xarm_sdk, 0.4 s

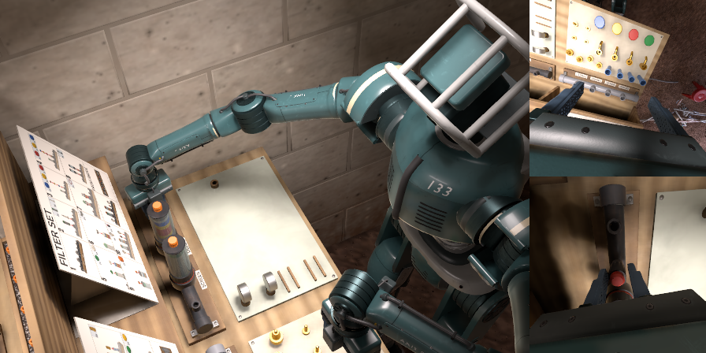R 541 -503 97, 0 0 -100, -100 -10 0, 34. L 406 199 413, 0 0 -100, 0 100 0, 110. Base. Camera 721 586 1530, -27 -57 -78, -88 48 -5
right.set_servo_cartesian([540.9, -503.5, 97.0, 179.9, 0.2, -84.5])
right.set_gripper_position(265)
left.set_servo_cartesian([405.9, 198.8, 413.4, 180.0, 0.0, -180.0])
left.set_gripper_position(850)
base.move(0.0, 0.0, 0.0)

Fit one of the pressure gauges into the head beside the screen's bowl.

right.set_servo_cartesian([541.2, -503.3, 119.1, 179.9, 0.2, -84.5])
right.set_gripper_position(466)
left.set_servo_cartesian([406.1, 198.9, 413.3, 180.0, 0.0, -180.0])
base.move(0.1, -0.1, 0.0)
